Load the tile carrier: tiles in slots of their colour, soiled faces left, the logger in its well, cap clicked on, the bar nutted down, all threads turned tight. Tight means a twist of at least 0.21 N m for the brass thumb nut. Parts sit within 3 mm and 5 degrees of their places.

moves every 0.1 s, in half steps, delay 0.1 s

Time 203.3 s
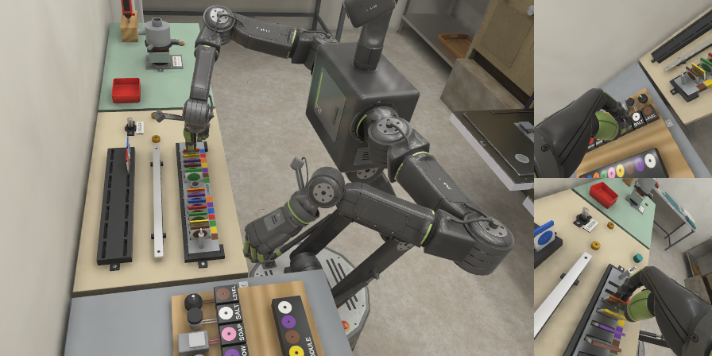C542 R461720515498600494488506599004t515536624i524554626m507556625r490541563l479540557e477637559 L515687390500600501596500528000t515458624i524450625m506450625r490458560l478460555e611646373

hold
hold
Ri500501500m500501500
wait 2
R502458502500492500500t500495500i499508500m500506500r500500502l500500502
R498422502500480500500
R484430499502462502500
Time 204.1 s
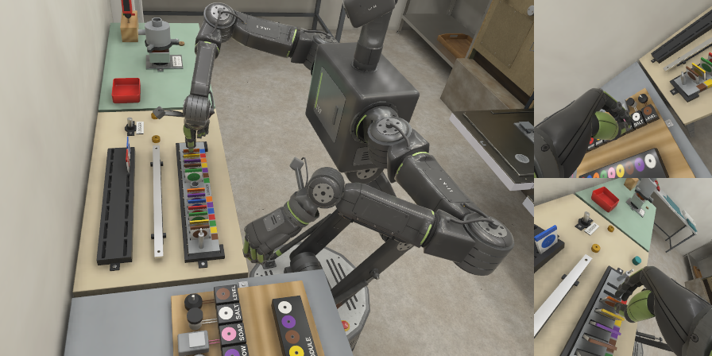C542 R460714515498600494483506598011t515533624i524559626m507560625r490541564l479539558e478635560 L515687390500600501596500528000t515458624i524450625m506450625r490458560l478460555e611646373

R467462493502446502500i500502500r500499501l500500501
R447484488502438502500r500499501e505484505
R434494485504436503500e504490503
R426498483504434503500e503496507
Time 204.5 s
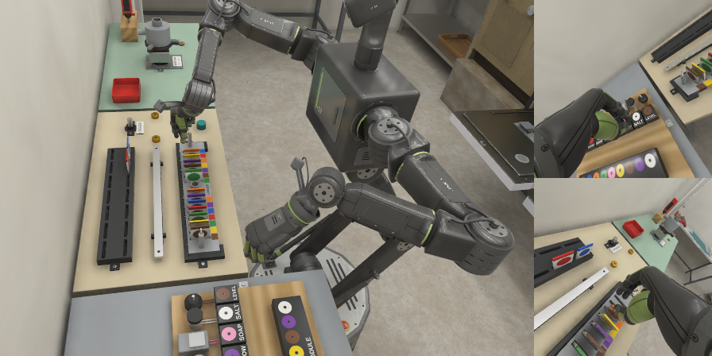C542 R452706513500600495445504583017t515531624i523563626m507563625r490540566l479539559e479628563 L515687390500600501596500528000t515458624i524450625m506450625r490458560l478460555e611646373

R426500483502436502500
R426498481502436502500
R426500481502436502500
R426500483502436502500
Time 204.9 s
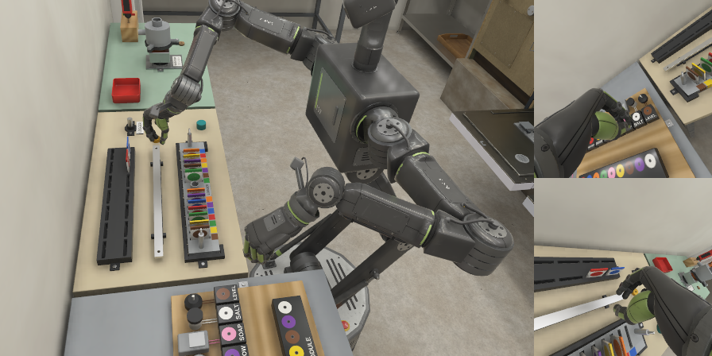C542 R435706508501600498412502547017t515531624i523563626m507563625r490540566l479539559e480628565 L515686390500600501596500528000t515458624i524450625m506450625r490458560l478460555e611647373

R426502483501436504500
R428508484499436504500
R433520487500438502500
R455546491500452502500
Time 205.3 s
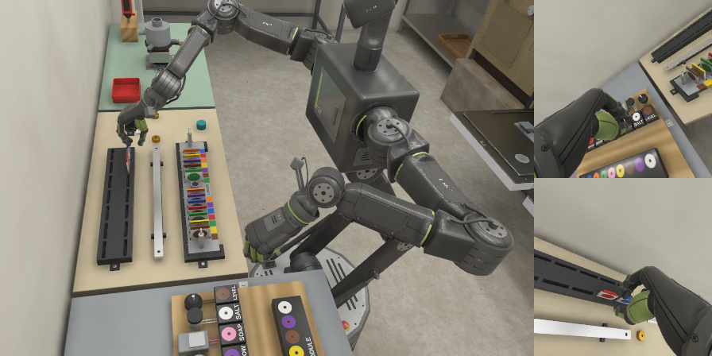C542 R419708504501600500400501501017t515531624i523563626m507563625r490540566l479539559e479632568 L515687390500600501596500528000t515458624i524450625m506450625r490458560l478460555e611647373

R478564496500468502500
R494550499500482502500
R500520502
hold
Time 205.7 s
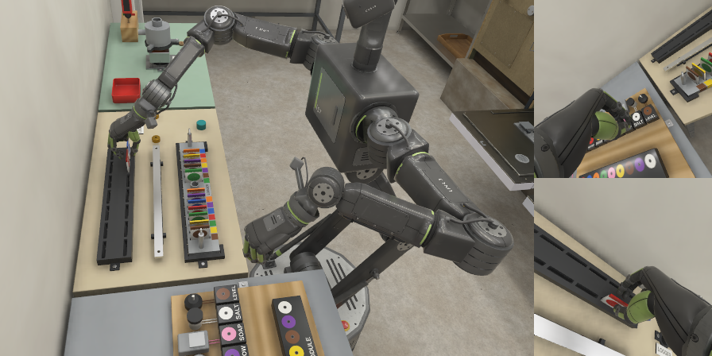C542 R414718503500600501402500479017t515531624i523563626m507563625r490540566l479539559e478640567 L515687390500600501596500528000t515458624i524450625m506450625r490458560l478460555e611646374

R504500503
hold
hold
R502500502t500505500i500495500m500495500
R504500503498502500500
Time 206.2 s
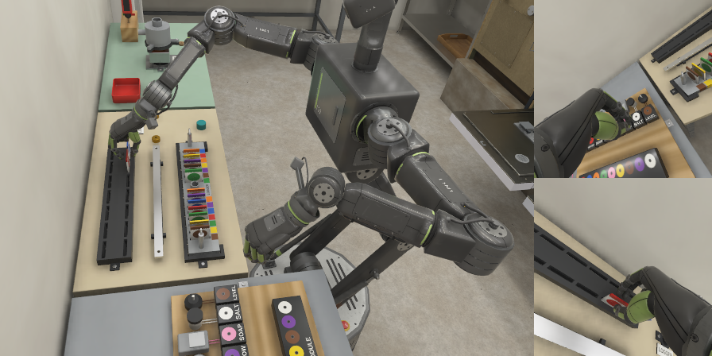C542 R414719503499600501402500479017t515531624i523563626m507563625r490540566l479539559e478641568 L515687390500600501596500528000t515458624i524450625m506450625r490458560l478460555e611646374

R504500503t500505500i500494500m500494500
Rt500505500i500494500m500494500
R502500502t500505500i500494500m500494500
R502502502t500505500i500494500m500494500
